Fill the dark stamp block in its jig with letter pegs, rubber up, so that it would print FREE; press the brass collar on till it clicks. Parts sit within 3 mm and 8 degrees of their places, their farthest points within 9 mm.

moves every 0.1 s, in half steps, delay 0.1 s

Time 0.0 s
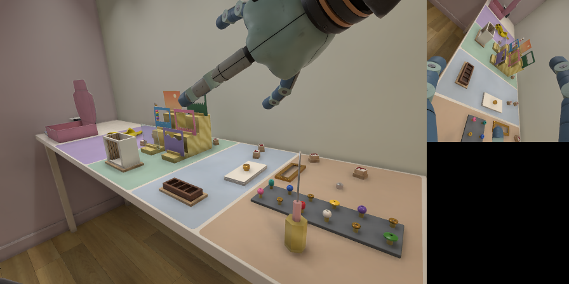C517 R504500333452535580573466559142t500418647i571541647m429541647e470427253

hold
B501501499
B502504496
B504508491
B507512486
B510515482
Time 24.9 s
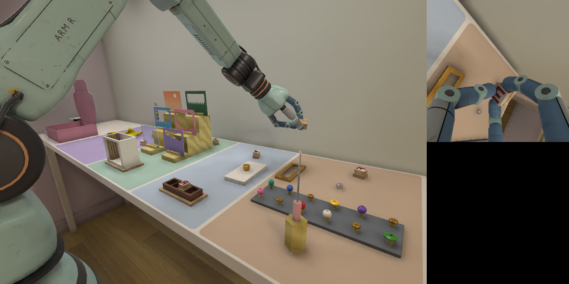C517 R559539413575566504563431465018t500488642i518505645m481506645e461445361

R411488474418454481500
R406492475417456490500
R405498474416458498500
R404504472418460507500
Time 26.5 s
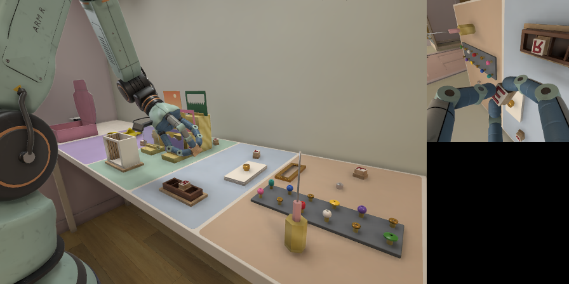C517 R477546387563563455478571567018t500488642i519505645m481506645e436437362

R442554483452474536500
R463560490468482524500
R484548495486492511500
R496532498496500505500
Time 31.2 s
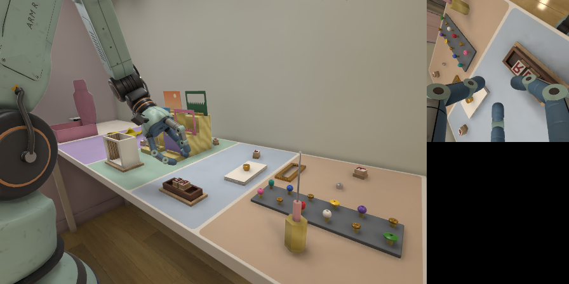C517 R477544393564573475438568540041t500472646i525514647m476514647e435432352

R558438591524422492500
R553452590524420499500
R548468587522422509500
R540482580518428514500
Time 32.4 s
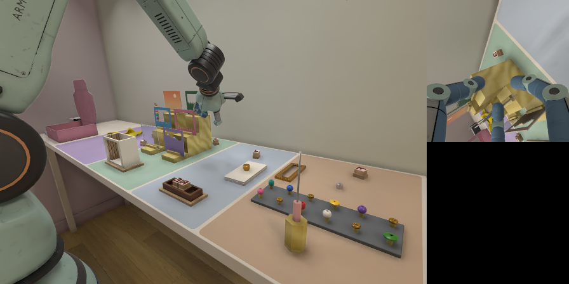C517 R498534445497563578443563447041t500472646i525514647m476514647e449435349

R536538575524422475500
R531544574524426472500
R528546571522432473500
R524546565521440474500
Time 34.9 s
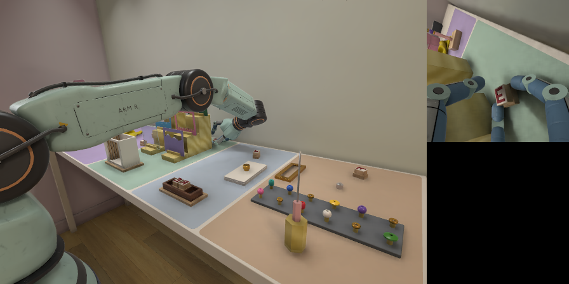C517 R498569489439552560537586464041t500472646i525514647m476514647e482508389

hold
Rt500511500i489494500m510494500
hold
Rt500506500i495497499m505497499
Rt500504498i494496497m507496497
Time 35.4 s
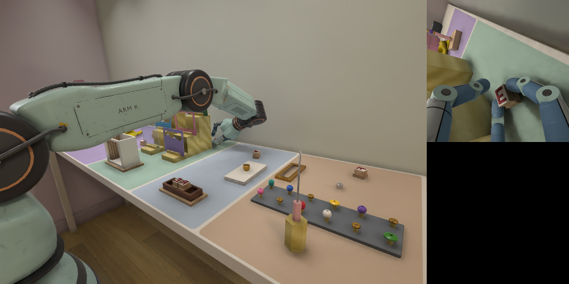C517 R499569489439552560537586464023t500481646i517509647m483510647e482508389

Rt500506497i491495495m510495495
Rt500510496i486493493m514492493
hold
Rt500504498
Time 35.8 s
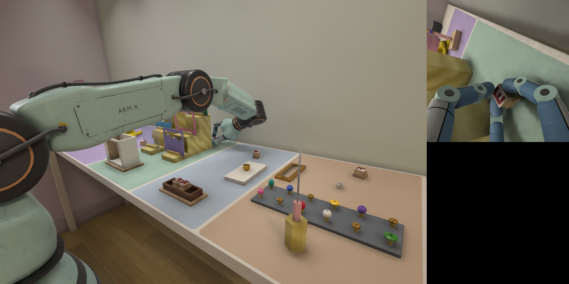C517 R499569489439552560537586464014t500489643i516505645m485505645e482508389

Rt500501499
hold
Rm512497494
hold
hold
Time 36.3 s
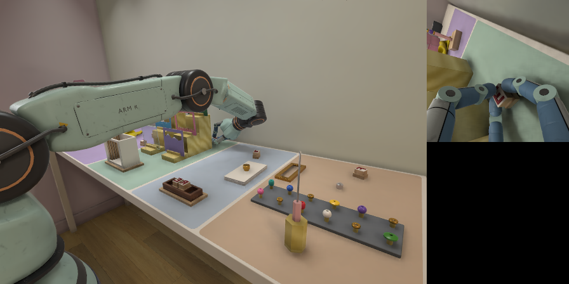C517 R499569489439552560537586464013t500489643i516505645m485505645e482508389

R500498500i493499498m506499498
Rt500501500i499500500m500500501
Rt500498500i502501500m498501500
Rt500495501i503502500m497502500
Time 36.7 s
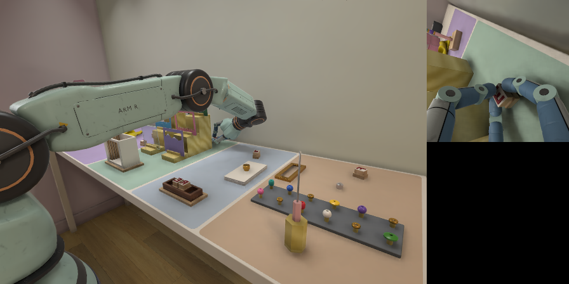C517 R499568489439552560537586464015t500489643i517505646m484505646e482507389

Rt500487502i509507500m491506500
Rt500486503i509508501m491508501
Rt500488503i507507501m493507501
Rt500493502i503504501m497505501
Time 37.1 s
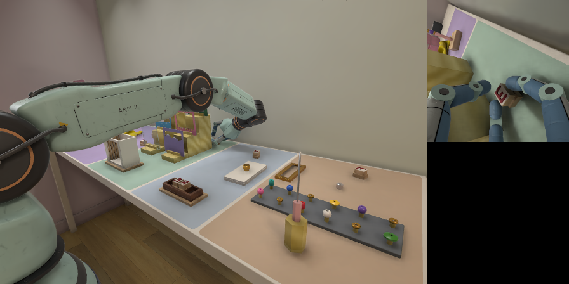C517 R499568489439552560537586464036t500476645i524512646m476511646e482507389

R500498500t500494501i502503500m497503500
R500496500m498502500
R499496498t500497500
Ri501501500m498501500
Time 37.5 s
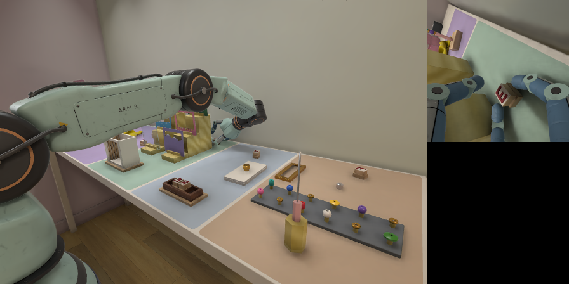C517 R499568489439552560537586464045t500469646i527515646m474515646e482507389

R500498500
Rm497501501
Rm497501501
Rm499500501
R505496494t500504499i495497499m504497499
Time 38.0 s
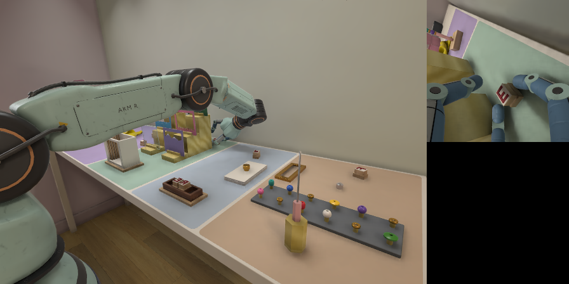C517 R499568489439552560537586464047t500468646i527516646m473516647e482507389

R510490487t500508498i490494497m509494497
R518482481t500511497i486492495m514491495
R522478479t500498501i502501501m498501501
R520480480t500495502
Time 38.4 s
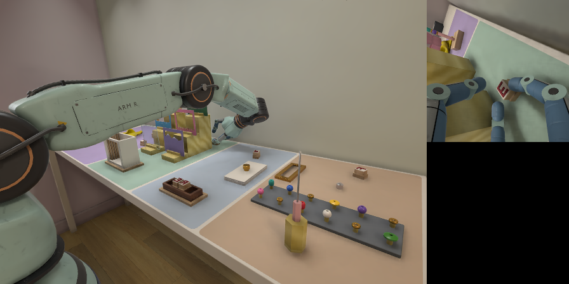C517 R501565486439552560537586464026t500477644i517510643m483510644e484504387

R514486485
R507492492i504503501
hold
hold
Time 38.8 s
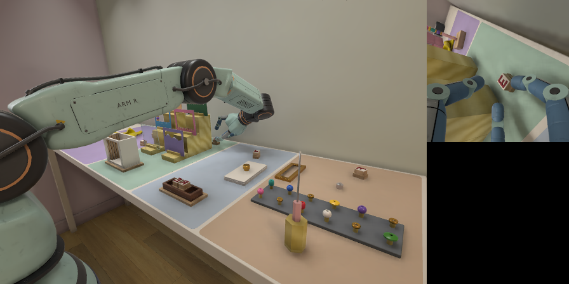C517 R504562483439552560537586464042t500471647i525514646m475515647e485502386

hold
R493508508500498500500
R486516515
R481524522
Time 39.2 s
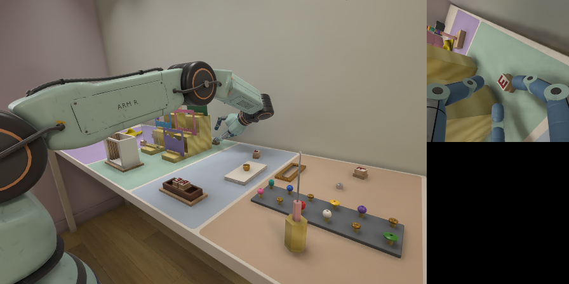C517 R503564485438552559537586464043t500470647i526515646m475515647e484505387

R480526523
R482518519
R485514514
hold
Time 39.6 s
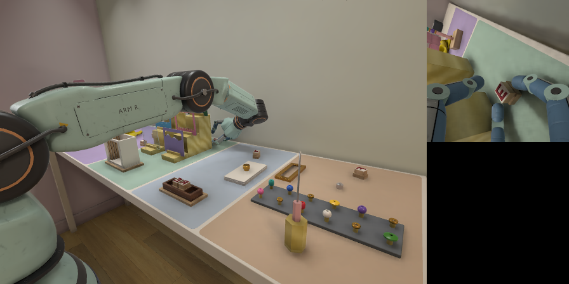C517 R499568489438552559537586464043t500470647i526515646m475515647e483508389

R500502503
hold
hold
Rt500506500i495497500m505497500
Rt500512500i490494500m510494500
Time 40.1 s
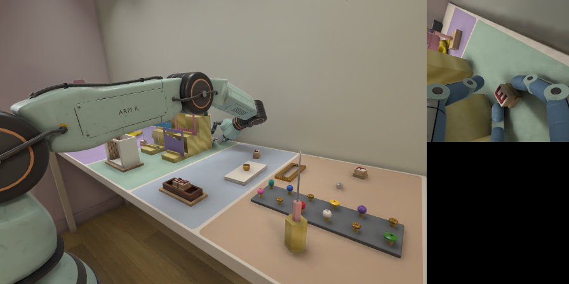C517 R498569489438552559537586464043t500470647i526515646m475515647e482509390

Rt500512500m511494500
Rt500502499i498499499m502499499
Rt500505498i494496497m507496497
Rt500502499i497498499m503498498
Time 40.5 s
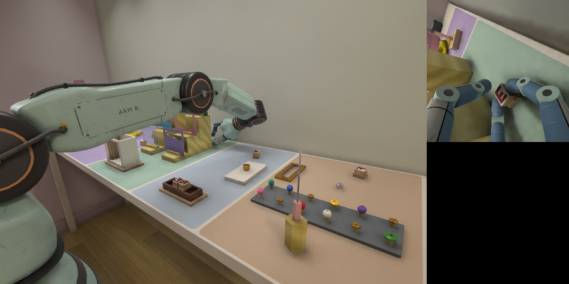C517 R498569489438552559537586464025t500480646i518511646m483510647e482509390

Rt500508498i492495497m509495497
Rt500509497i488494495m512493495
Rt500509497i487493494m514493494
Rt500506497i487495494m513495494
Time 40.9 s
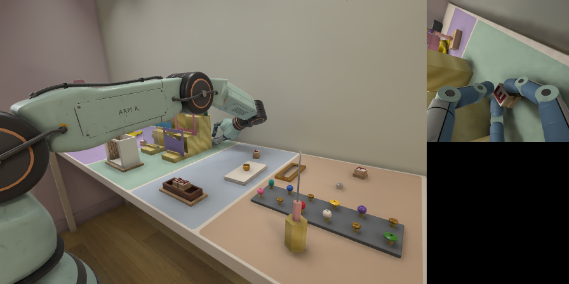C517 R498569489438552559537586464014t500489644i516506645m485505645e482509390

hold
Rt500502499
hold
Rm513497494
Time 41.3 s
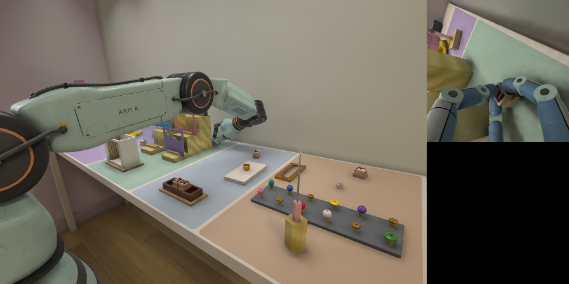C517 R498569489438552559537586464012t500491643i516505645m485505645e482509390

Ri487497494
hold
R502496499
R504492495
R508488491
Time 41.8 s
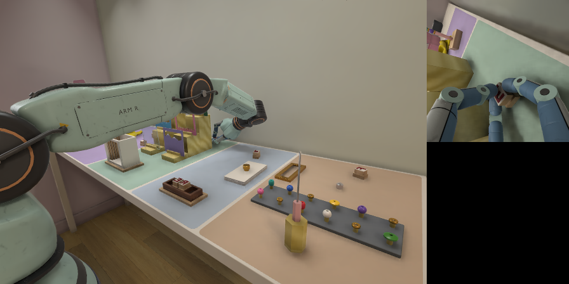C517 R499568489438552559537586464012t500491643i516505645m485505645e483508389

R513486488t500501499i486498494
R517482482
R520478477
R520482480503498498500
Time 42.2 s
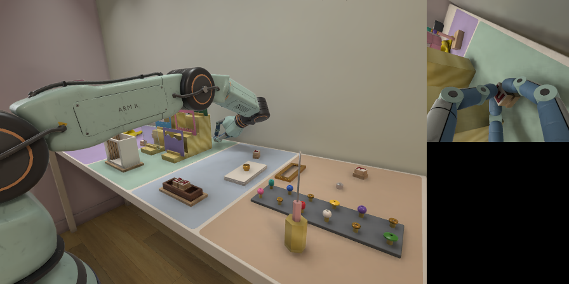C517 R502564486438552559537586464012t500491643i516506645m485504645e484505387

R517488482505498496500
R520488473507498492500t500501500
R524486455507498492500m514498494
R524490432
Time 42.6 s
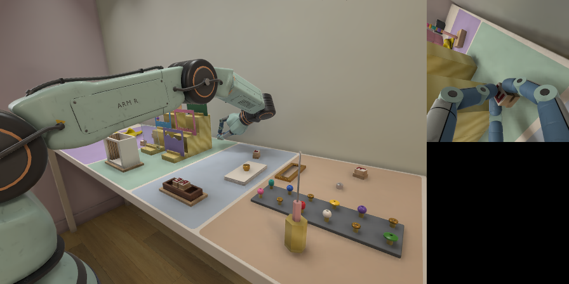C517 R506561480440552561541585468012t500491643i516506645m485504645e486498383

R517498420498500501500
R514510415496500505500
R510522423495500506500
R506534451
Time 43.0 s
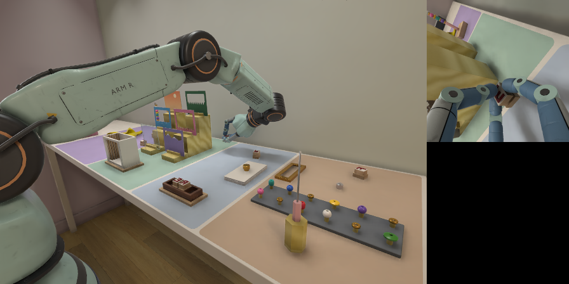C517 R510562463439551561539586468012t500491643i516506645m485505645e489488376

R502540476
R501534492498500501500
R500522497m514498493
R500510500
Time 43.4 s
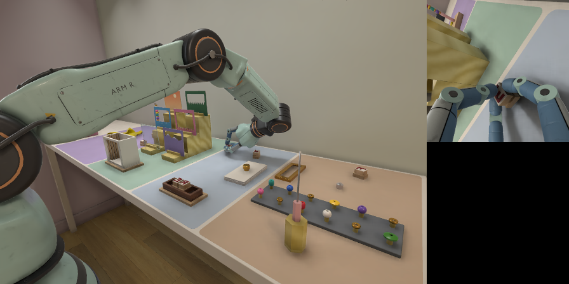C517 R511569458439551561538586467012t500491643i516506645m485505645e490491375

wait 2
Ri493499497m507499497
R500500500t500501500i499500500m500500501
R500498500t500498500i502501500m498501500
Rt500495500i504502500m497502500
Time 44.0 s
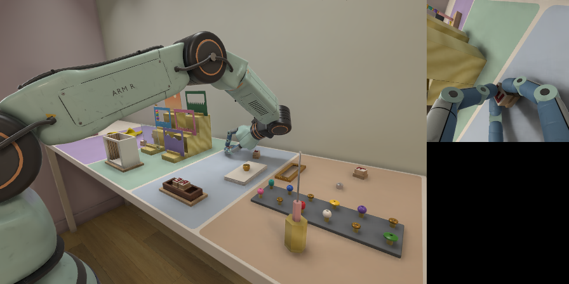C517 R511569458439551560538586467013t500491643i517506645m484505646e490491375

Rt500485501i509507500m491507499
Rt500484503i511509501m490509501
Rt500486503i506507501m492508501
Rm496505501
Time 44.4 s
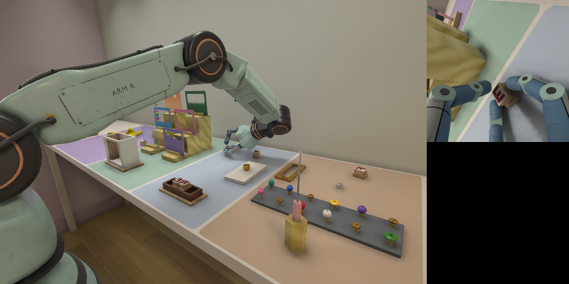C517 R511569458439551560538586466037t500476645i526513646m476511646e490491376

Rt500494501i501502501m497503501
R500498500
R500496500
hold
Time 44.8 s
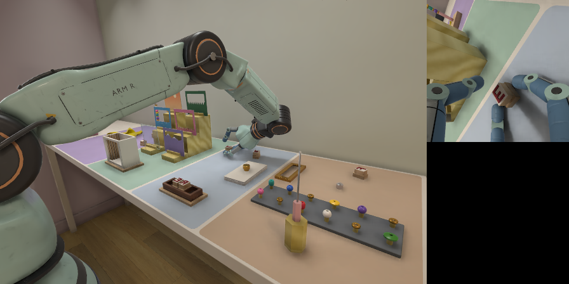C517 R511569458439551560538586466046t500469646i527515647m473515647e490490375

hold
hold
R506494495t500502500i496498499m504498499
R512488489t500506498i492496497m509496497
R517482482t500502500i496498499m504498499
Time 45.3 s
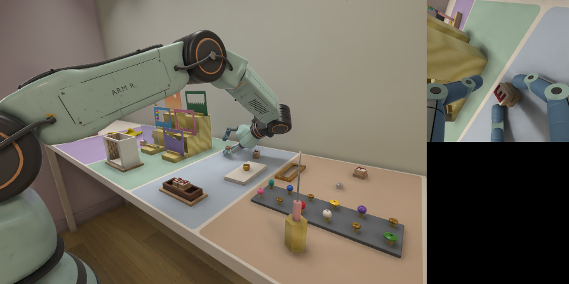C517 R512568457439551560538586466044t500469646i526515647m474515647e491490375

R520480477i501501501m499501501
R520482480t500498501
R515486486i503502501
R507492492t500499500
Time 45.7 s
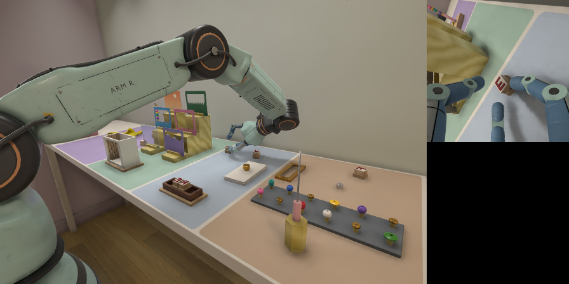C517 R516564453439551561538586466042t500471646i525514647m475514647e492488372

hold
R500500500
hold
hold
R498488501500502500500
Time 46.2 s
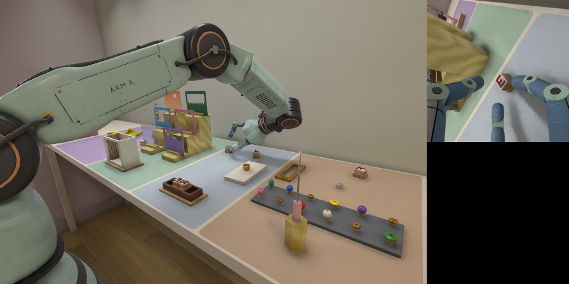C517 R517563452439551560538586466043t500470646i526515647m475515647e492488372

R498476501496506501500
R495474506488522504500
R488480514482542509500
R482478519478560517500
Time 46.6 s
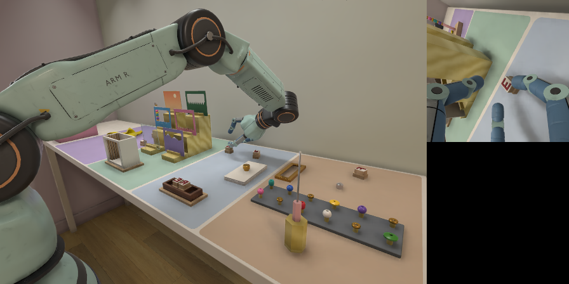C517 R516559454448554566528584454043t500470646i526515647m475515647e488478371

R480476520476574521500
R480480517476580518500
R479482516476580515500
R482490506472576506500
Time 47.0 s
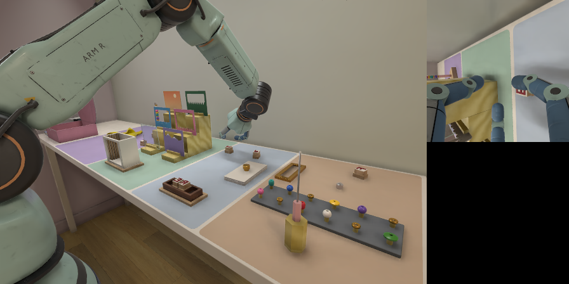C517 R512554459482562576484575435043t500470646i526515647m475515647e473458368

R486498498468568497500
R491504494472554489500
R494510492476544485500
R494516489481538484500
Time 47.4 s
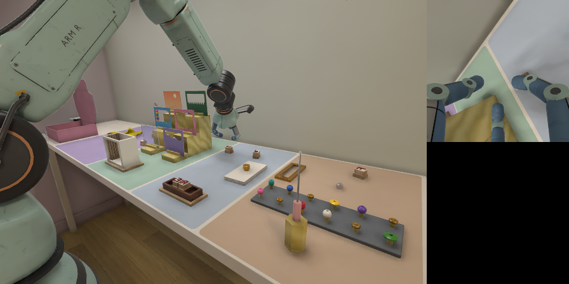C517 R511556457516577562459563434043t500470646i526515647m475515647e460449367

R492514489487540480500
R488510487494544472500
R485512486501536474500
R485514494510520483500
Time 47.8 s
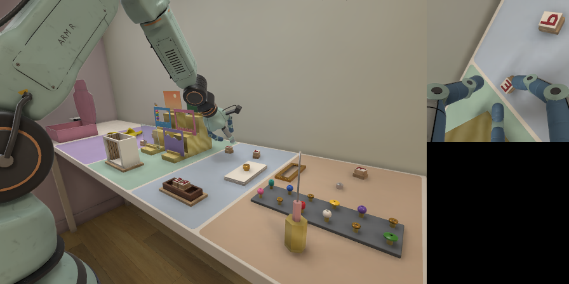C517 R509558454546574549452567444043t500470646i526515647m475515647e453447370

R489516498511510492500
R491514502507504500500
R496510501504500502500
R499506498
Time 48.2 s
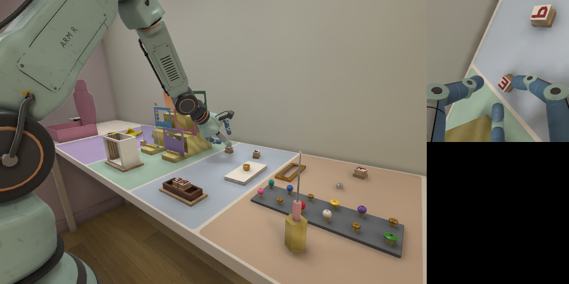C517 R507561454550569552452572450043t500470646i526515647m475515647e453448372

hold
hold
R505510506
R511520512
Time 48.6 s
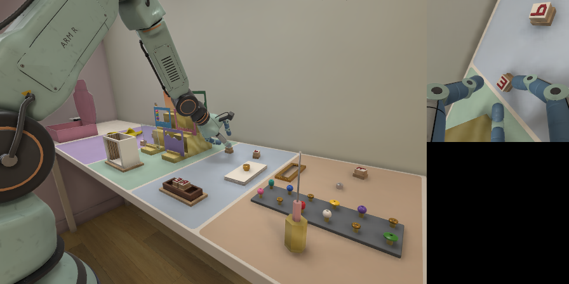C517 R508562454550569552452572450043t500470646i526515647m475515647e453449373

R516526518
R517528520500498500500
R515524516
R510516513
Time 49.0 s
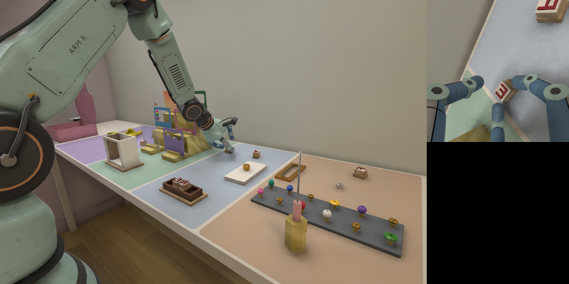C517 R511568458549570552452572450043t500470646i526515647m475515647e456454377

R505508506
hold
hold
Rt500505500i495497500m506497500
Ri497498499m503498499
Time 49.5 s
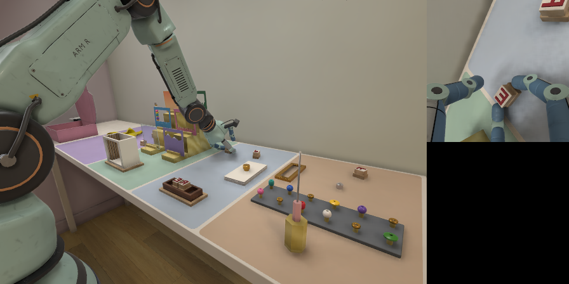C517 R512569459549569552452572450042t500471646i525515647m475514647e457455378

Rt500504499i494497498m506496498
Rt500504500i496498500m504497500
Rt500504500
Ri498499501m503499501
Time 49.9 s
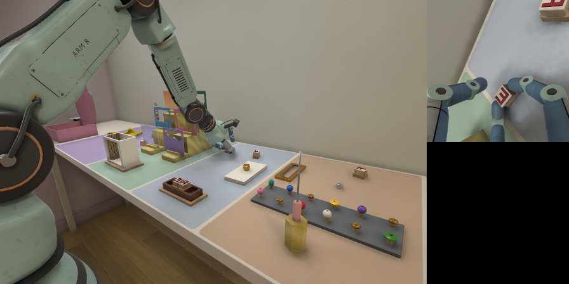C517 R512569459549569552452572450030t500477646i520512646m481511647e457455378

Rt500504500i497498500m504498500
Rt500501500i499499499m502499499
Rt500504498i494496497m507496496
Rt500507497i489494495m512494494
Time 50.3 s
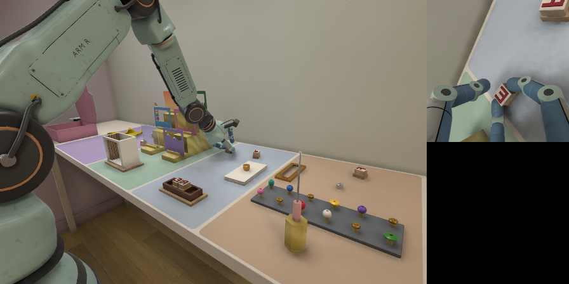C517 R512569459549569552452572450026t500480646i520510646m482509646e457455378

Rt500508496i486493493m514493493
Ri486494494
hold
Rt500501500
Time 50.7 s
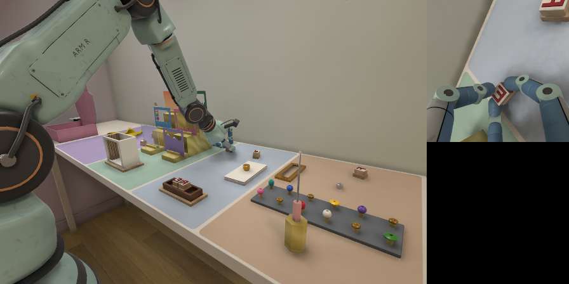C517 R512569459549569552452572450018t500487642i520506646m482504645e457455378

hold
hold
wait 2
R500486500
R500470497500504500500
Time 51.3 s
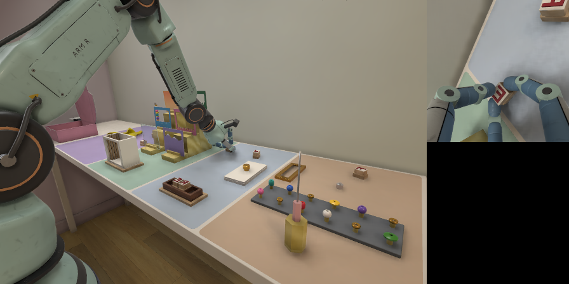C517 R512567459549569552452572450018t500488643i519506646m482504645e457455378

R501450492506514505500
R505434486511526512500
R506428475518542521500
R505432466524552529500
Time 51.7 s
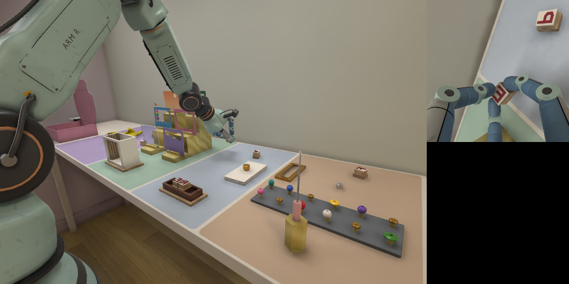C517 R513554456553570548437570467018t500488643i519506646m482504645e452447371

R498440461525556534500
R494450462526556538500
R489454466528554541500
R487456470528550541500
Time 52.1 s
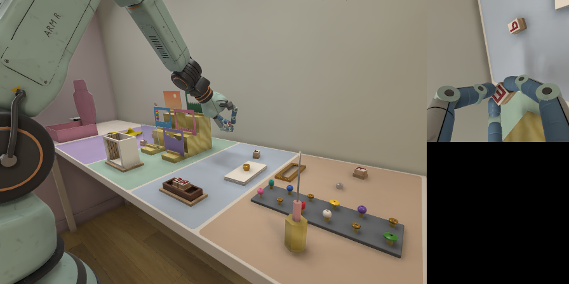C517 R512543449552575541417555506018t500488643i519506646m482504645e449441364

R484460472530546543500
R481464474531544544500
R478468474530540543500
R476470475531540544500
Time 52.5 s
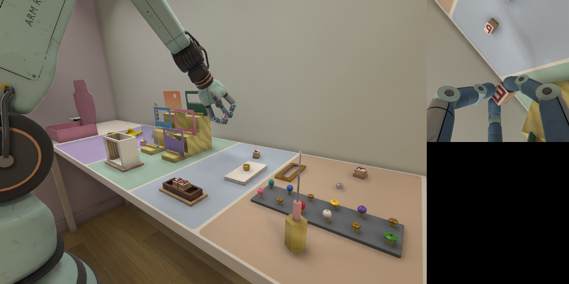C517 R508534442540581543414517548018t500488643i519506646m482504645e445434352

R475476476529538546500
R474482475528536544500
R474484475529536546500
R475484474530538547500
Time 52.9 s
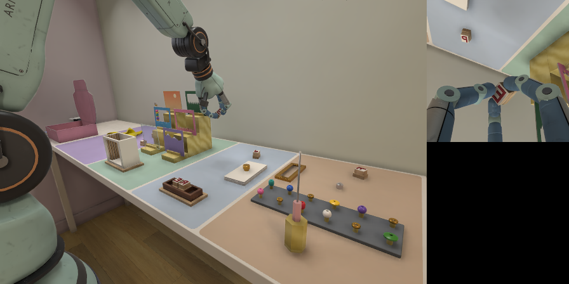C517 R502529436526582551433477570018t500488643i519506646m482504645e441431345

R480486473532540549500
R480490470534544552500
R476494465534546559500
R473498460534548569500
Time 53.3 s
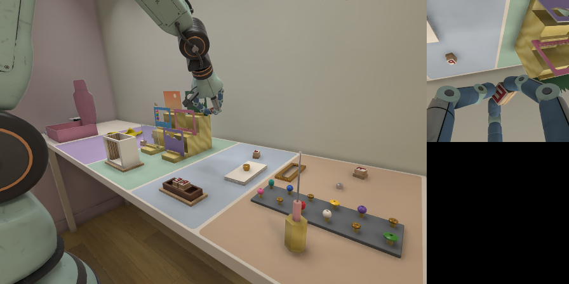C517 R498527430515577562468444577018t500488643i519506646m482504645e439429340

R470504457532550576500
R468508454526548581500
R467512450516546585500
R467518450508544587500
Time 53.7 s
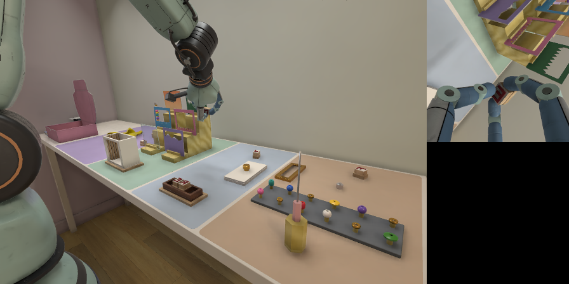C517 R490528419497566575542432561018t500488643i519506646m482504645e437428337

R469524448496540585500
R469526446488538584500
R469530446480536583500
R471534444472536583500
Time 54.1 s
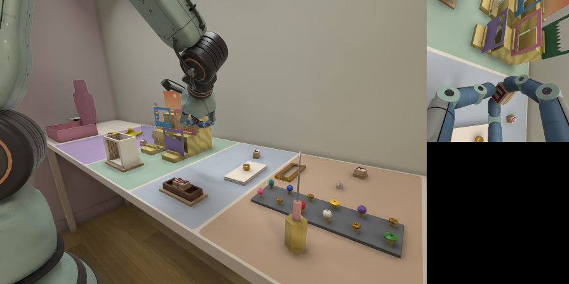C517 R484532409481563575584472545018t500488643i519506646m482504645e439429337

R472536446466536581500
R472536446460536580500
R472536449456534575500
R473540450452536573500
